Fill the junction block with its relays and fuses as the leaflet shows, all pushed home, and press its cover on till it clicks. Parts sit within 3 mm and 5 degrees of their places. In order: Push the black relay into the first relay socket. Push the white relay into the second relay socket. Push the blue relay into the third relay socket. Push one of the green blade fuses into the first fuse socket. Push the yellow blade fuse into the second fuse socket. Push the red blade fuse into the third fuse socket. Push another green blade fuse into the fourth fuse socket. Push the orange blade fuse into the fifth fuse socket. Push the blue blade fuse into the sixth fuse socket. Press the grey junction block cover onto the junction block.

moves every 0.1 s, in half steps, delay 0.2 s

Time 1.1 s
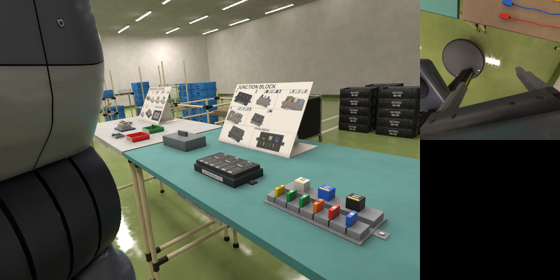C515 R557523246499600501590501457110e485433277

hold
B502502500
B506506499
B513513498
R498498504 B519519497
B525525496
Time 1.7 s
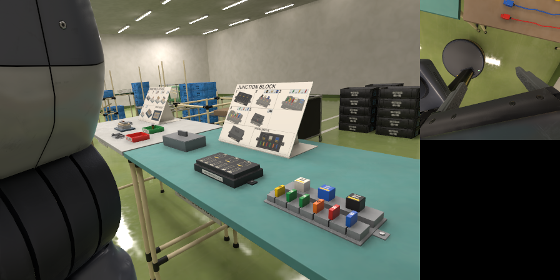C515 R557524248499600501590501457110e485433279

B530530495
R500500503 B536535495
B540539495
B543543494
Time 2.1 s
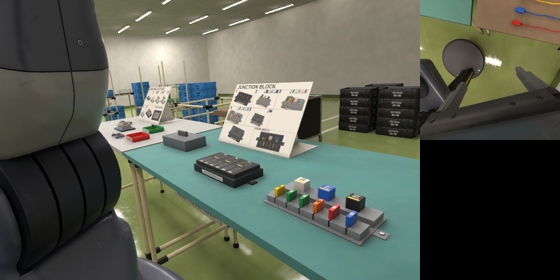C515 R550523265499600501590501456110e478433298

B545546493
B547547492
B549548493
B549548493
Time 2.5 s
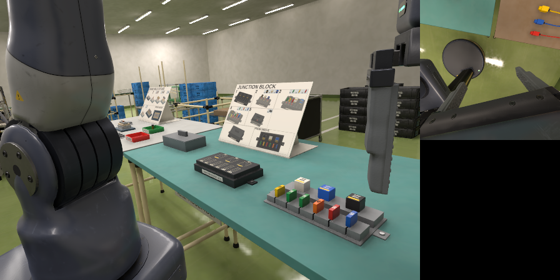C515 R541523287499600501589501454110e471433317

B547547493
B546546493
B543543493
B541540494
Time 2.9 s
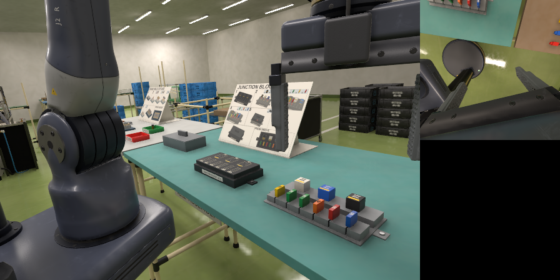C515 R532523314500600501588501452110e462433345

B536535495
B532531495
B527527496
B521521497
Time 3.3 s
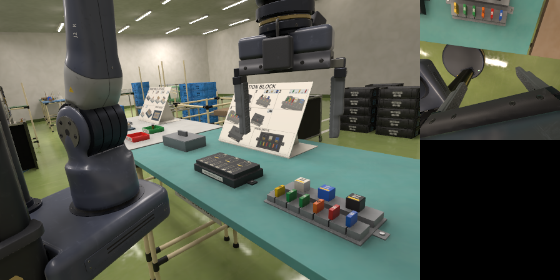C515 R524523335500600501587501450110e456433369

B514514498
B508508498
hold
hold
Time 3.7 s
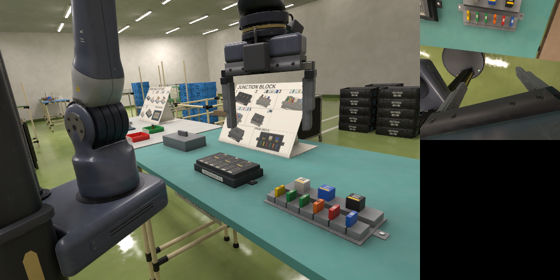C515 R521523346500600500586501450110e452433382

hold
hold
hold
R502502503500500500460
R509504506500502500460
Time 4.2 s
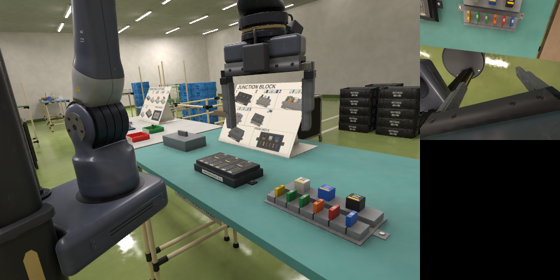C515 R521523346500600501586501450110e452433383

R524512512500506500460
R541520517500508500460
R562532526500512500460
R578542534499514498460
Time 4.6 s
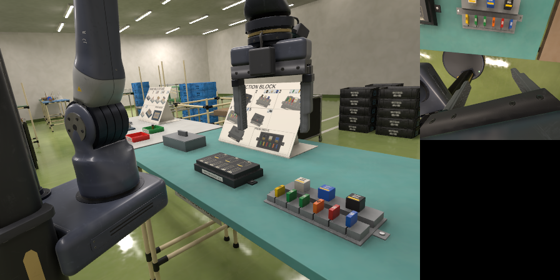C515 R525525347499600501585501447087e454434382

R585548539499516498500
R586550537500518500500
R586554537502518499500
R583558537500518497500
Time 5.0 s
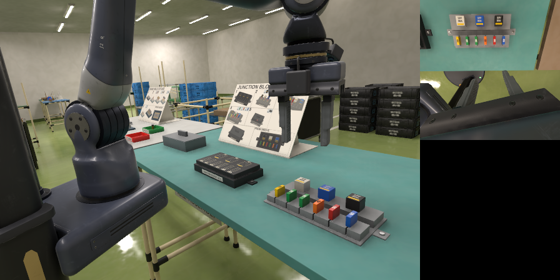C515 R544536356499600500577501436046e472441380

R581562537499518498500
R577566535499516498500
R571572531502516499500
R559574525502516499500
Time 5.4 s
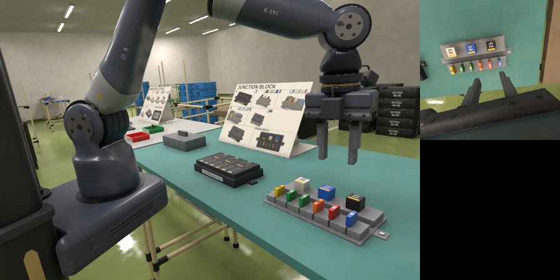C515 R560549363499600500569500428042e485449380

R539566518500514497500
R520552510499510498500
R508530504499506498500
R501514502
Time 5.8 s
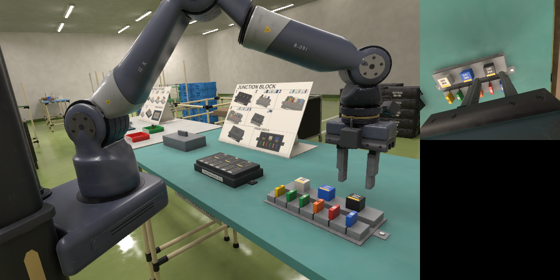C515 R571564368499600500560500420042e499461381

hold
hold
hold
hold
hold
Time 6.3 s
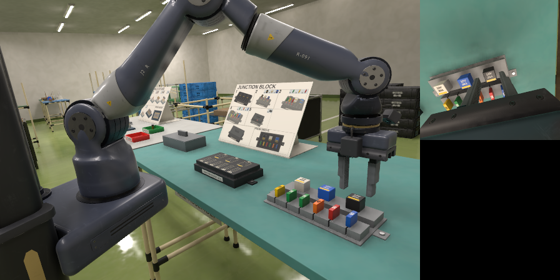C515 R572567368500600500559500419042e501464381

R497498500
hold
R497498500
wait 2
R497508502
R497520502
R497530502
R498532501502500499492
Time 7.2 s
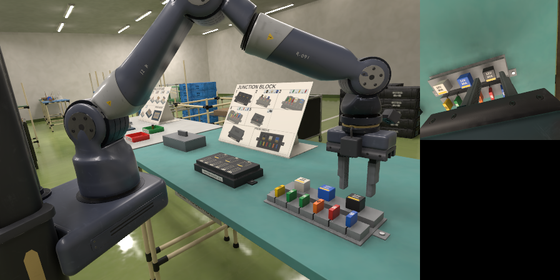C515 R572568368500600500559500419042e501464381

R497524500
R499514498
R500504500
R498500501
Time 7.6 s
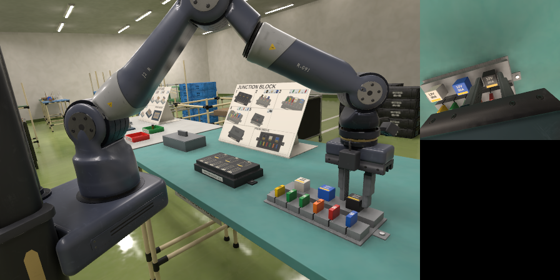C515 R571574368500600500559500419034e503466381

R498498501500500500466
hold
hold
hold
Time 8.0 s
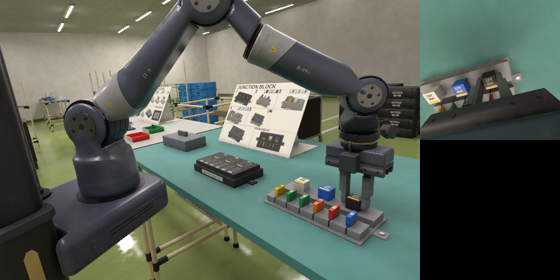C515 R571575368500600501559500419028e503467380

hold
R498492501
R498480501
R495454504
R490432510
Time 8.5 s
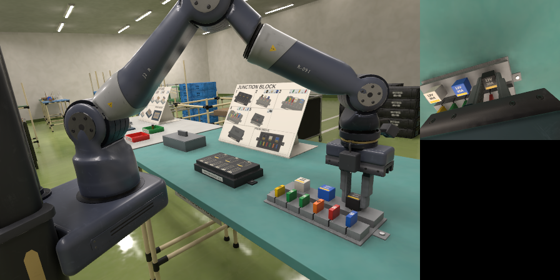C515 R571574368500600501559500419026e503467380

R479428526
R469438539
R458460554
R448482570
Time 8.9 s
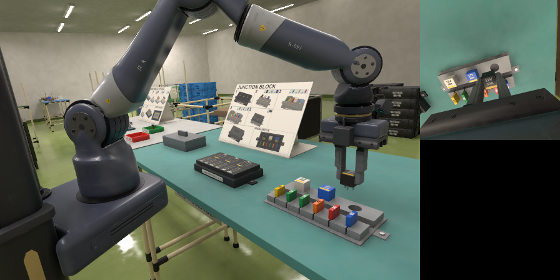C515 R568559373500600500559500419026e495457384

R440494580
R435498587
R435500590
R435500587
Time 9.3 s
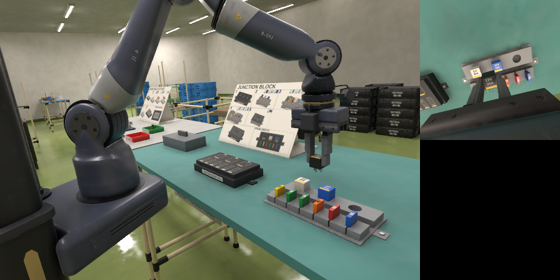C515 R557557388500600500559500419026e488450390

R435500587
R435498587
R435498590
R435498590
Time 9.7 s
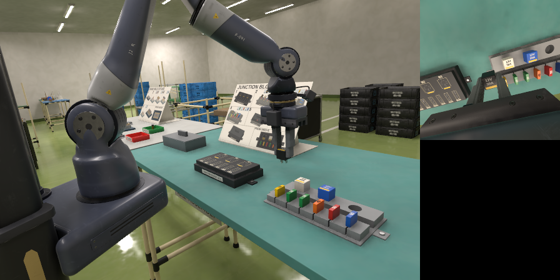C515 R542557407500600500559500419026e479444398

R434500588
R434500588
R437498588
R437498588
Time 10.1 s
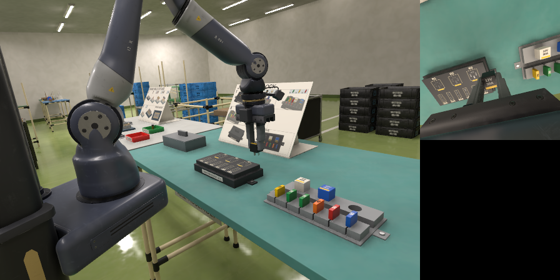C515 R528557427500600500559499419026e470440406

R435500587
R440502583
R447510573
R456520561
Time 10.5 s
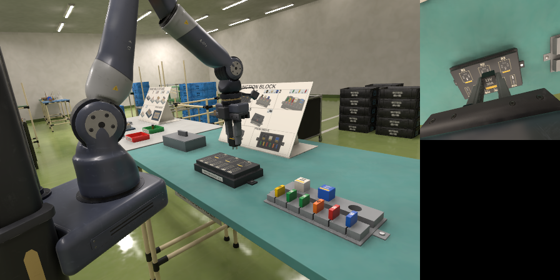C515 R514557446501600499559499419026e463438413

R468530544
R479536529
R491526514
R496514505
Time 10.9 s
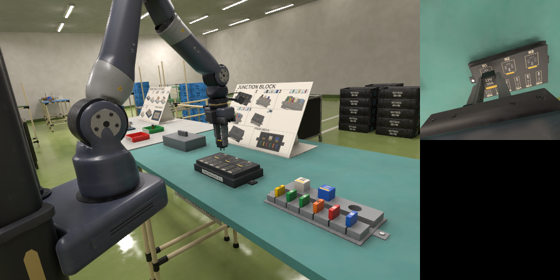C515 R505562458500600499559499419026e462439420

hold
hold
hold
hold
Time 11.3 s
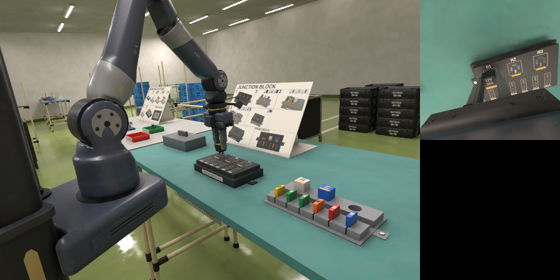C515 R504565460500600500559500419026e463441423

R500500497
R502500496
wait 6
R498504497
R494508495503502500500
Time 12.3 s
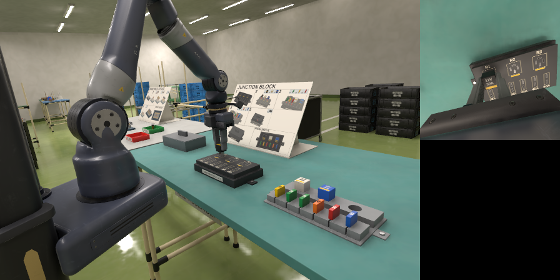C515 R504565459500600500559500419026e464441423

R494510495
R498512497500500500500
R499516498
R500518500
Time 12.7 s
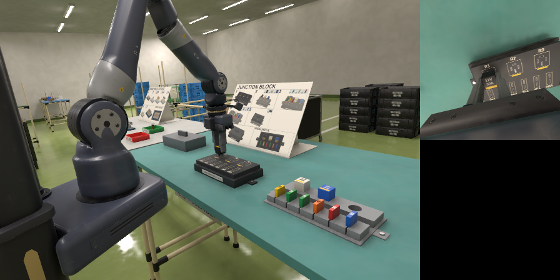C515 R503568459500600501558501419026e464442423

R500526500
R500532500
R500532500
R500524500
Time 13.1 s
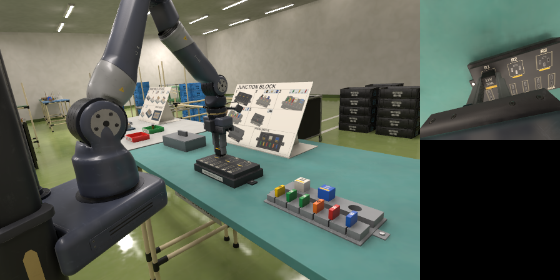C515 R503569459500600500559500419026e465442424

R500510500
R499498498
R499494498
hold
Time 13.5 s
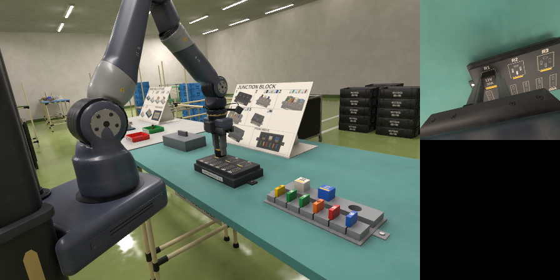C515 R503570459500600500559500419026e466443425

hold
R500496500501500502510
R500498500501500502516
hold
R499500498500500500500
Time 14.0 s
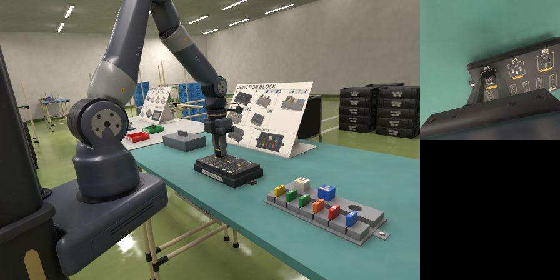C515 R503570459500600501559500419032e466443424

hold
hold
R499494498
R500486497
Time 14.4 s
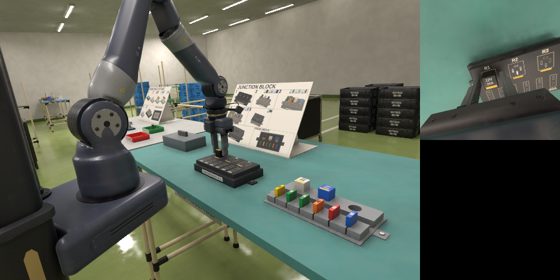C515 R503570459500600501559501419042e466443424

R500474497
R504464495
R512468483
R523480470
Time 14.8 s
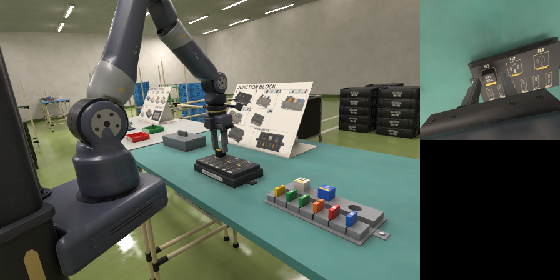C515 R504565458500600501559501419042e463440422

R537492449
R549498432
R560500420
R563500414
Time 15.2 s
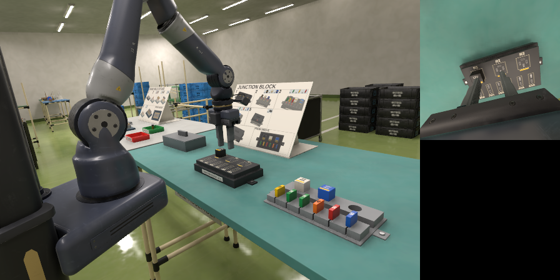C515 R510562450500600501559501419042e464439418

R565500410
R565500410
R566500412
R566500412
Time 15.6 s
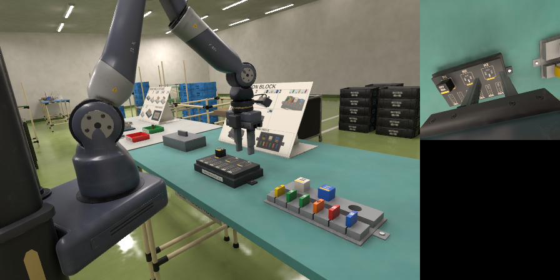C515 R524562431499600501559502419042e470440410

R565500410497500500500
R563502412
R561506416
R558512424
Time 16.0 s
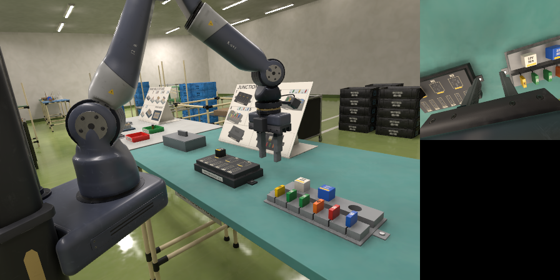C515 R539562412499600501559501419042e478444403

R546518438
R535522453
R519518473
R509512488
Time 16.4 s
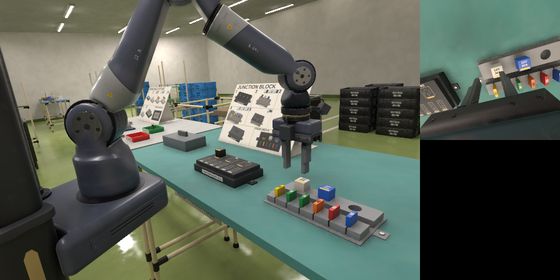C515 R551566396499600501559501419042e487449395

R503504498
hold
hold
hold
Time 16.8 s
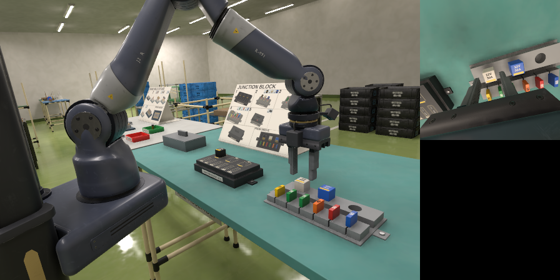C515 R553568394500600501559501419042e490452394

hold
hold
R497498502
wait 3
R497510500
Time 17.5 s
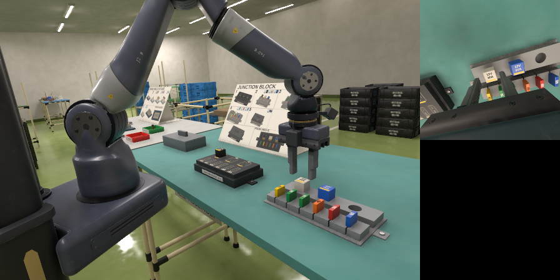C515 R553568394500600501559501419042e490452394

R497522500
R497528500
R497530500500500500491
R499522498
R499512498
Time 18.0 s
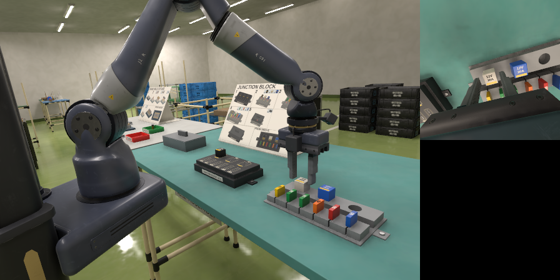C515 R553572394500600501559501419042e492453394

R498506501
R498502501
hold
R499498498499500498467
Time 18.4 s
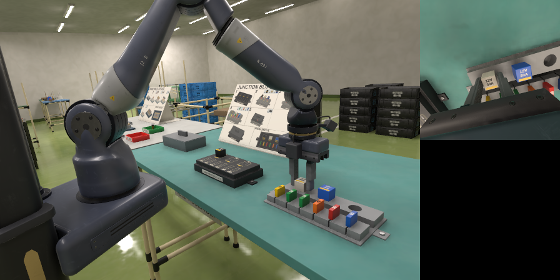C515 R553575394500600501559501419033e494455394

hold
R498498501
hold
hold
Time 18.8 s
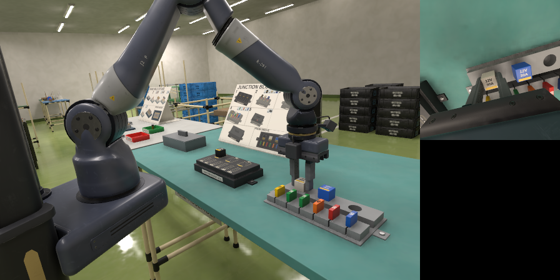C515 R553575394500600500559500419027e494455394

R498492501
R498480501
R495456504
R490434510
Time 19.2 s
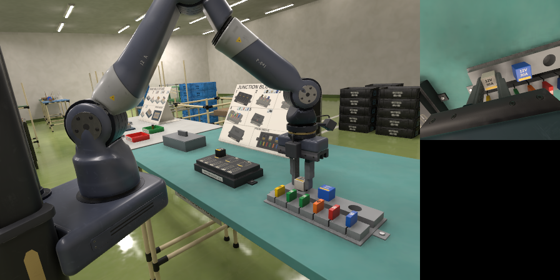C515 R553574394500600500559500419026e493455394

R478430524
R467440540
R456462558501500502500
R446484571
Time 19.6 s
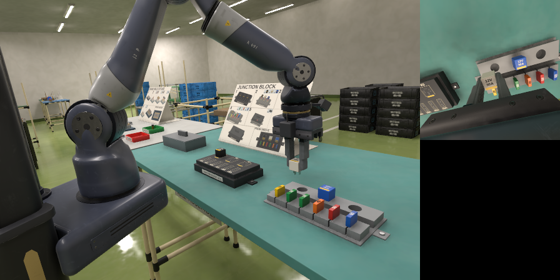C515 R549561398501600500559500419026e486448395

R438496580
R434498585
R435498587
R434500588
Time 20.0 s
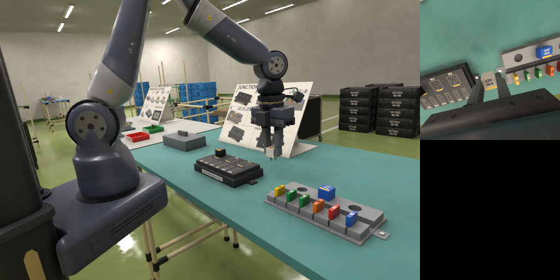C515 R537558414500600500559500419026e476442401

R433500586
R437502583
R444510575
R453520563501500502500
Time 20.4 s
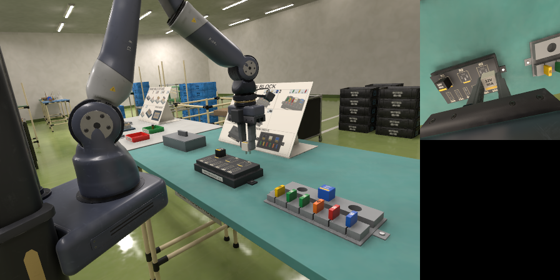C515 R522558433500600500559500419026e468439408

R464530545
R476534528
R489526516
R496514505
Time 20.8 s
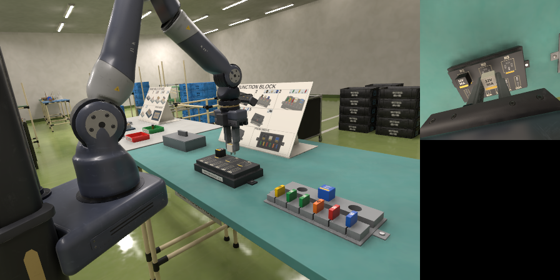C515 R512564446499600500559500419026e466440416

R500506500
hold
hold
R499498498
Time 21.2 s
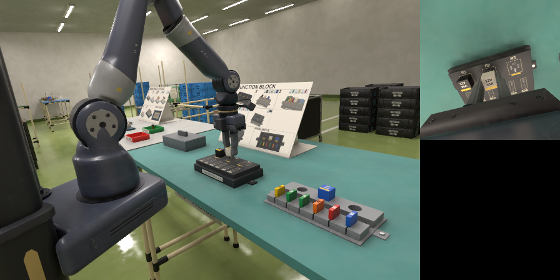C515 R512566447499600500559500419026e468441417

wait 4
R500500497
hold
hold
hold
R500502500
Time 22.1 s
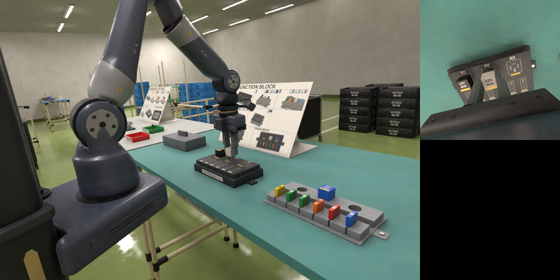C515 R512566446499600500559500419026e468441417

R500506500
R498510501
R497512500
R499514498
R499518498
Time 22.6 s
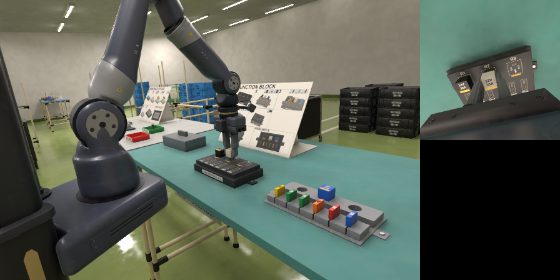C515 R512568447499600500559500419026e469442418

R499524498
R499530498
R499526498
R499522498
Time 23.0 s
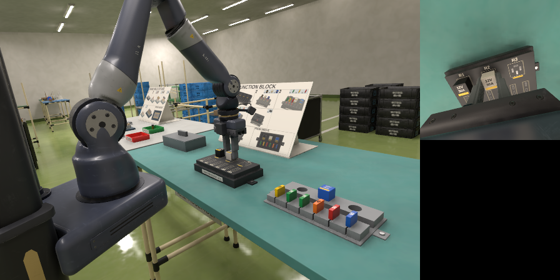C515 R512570447500600500559500419026e470443419

R499510498
R499498498
R499496498
hold
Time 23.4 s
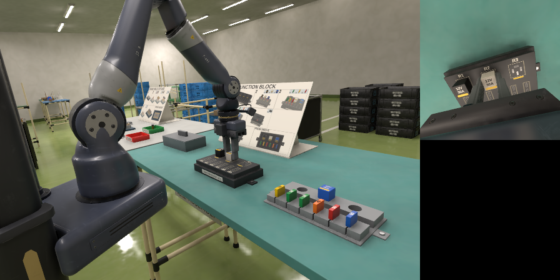C515 R512570447500600500559500419026e470443419

R499494498
hold
R499496498500500500510
R499496498500500500507
R499500498500500500513
hold
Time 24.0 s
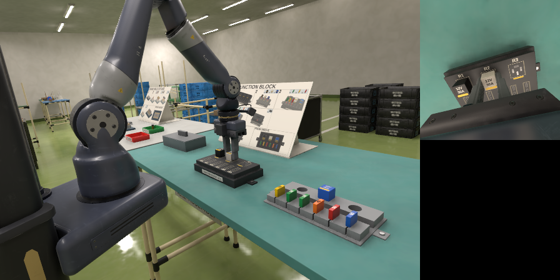C515 R512570447500600500559500419029e470443419

hold
hold
R500498500
R500494500
R500486500
